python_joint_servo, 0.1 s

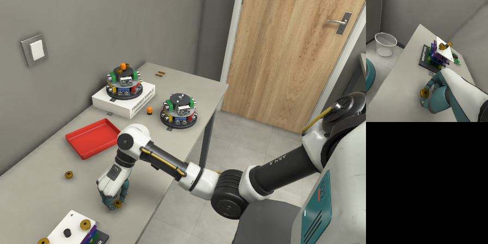R joints 27 0 82 35 -95 -67, 509 -126 17, 0 0 -100, 26 96 0, 9, tips 15 30 124, 15 64 125, 7 43 71, -10 40 63, -21 39 57. Torso joints 378. Base. Camera 190 262 737, 25 -74 -63, -92 -37 7
arm.servo_j([0.469, -0.007, 1.432, 0.612, -1.663, -1.175])
arm.gripper.move(0.009)
arm.move_thumb(0.015, 0.030, 0.124)
arm.move_index(0.015, 0.064, 0.125)
arm.move_middle(0.007, 0.043, 0.071)
arm.move_ring(-0.010, 0.040, 0.063)
arm.move_little(-0.021, 0.039, 0.057)
torso.move(0.378)
base.move(0.000, 0.000, 0.000)

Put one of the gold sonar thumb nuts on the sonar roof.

arm.servo_j([0.472, -0.003, 1.456, 0.617, -1.686, -1.160])
arm.gripper.move(0.000)
arm.move_thumb(0.016, 0.042, 0.122)
arm.move_index(0.017, 0.054, 0.122)
arm.move_middle(0.007, 0.043, 0.068)
arm.move_ring(-0.010, 0.041, 0.061)
arm.move_little(-0.020, 0.039, 0.055)
